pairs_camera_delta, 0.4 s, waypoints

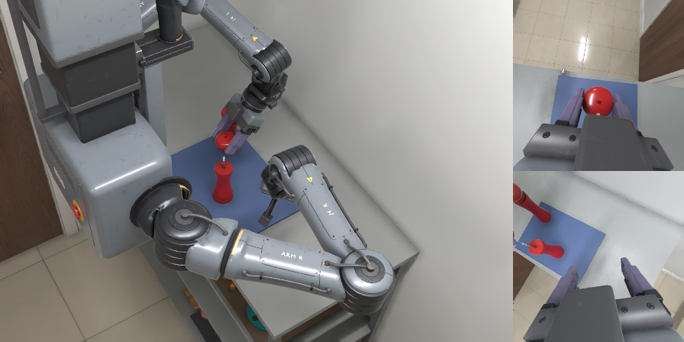R 72 53 1671, 10 17 98, 95 27 -14, 80. L -81 -75 1761, -54 72 43, -51 -69 51, 52. Base. Camera 1566, 6 -62 -78

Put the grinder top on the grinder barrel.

R: position x=-1 y=+0 z=+0 rotation rx=+0.1 ry=+0.0 rz=+0.0 | L: position x=-4 y=+21 z=+13 rotation rx=-0.2 ry=+1.0 rz=+1.2 grip=-14
